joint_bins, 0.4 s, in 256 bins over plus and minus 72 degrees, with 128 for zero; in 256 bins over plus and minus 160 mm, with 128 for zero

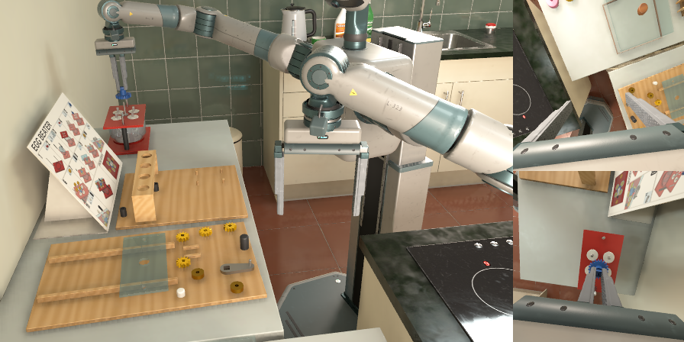R joints 113 60 -102 69 -82 101 -69, 626 -584 221, -1 0 -100, 97 -23 -1, 13. L joints 130 80 -101 118 110 -111 107, 413 473 264, 0 0 -100, 91 -42 0, 128. Torso joints 664. Base. Camera 807 1164 743, -33 -83 -46, -93 37 -1

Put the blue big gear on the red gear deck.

128 128 128 128 128 128 127 0 128 128 128 128 128 128 128 255 128 128 128 128
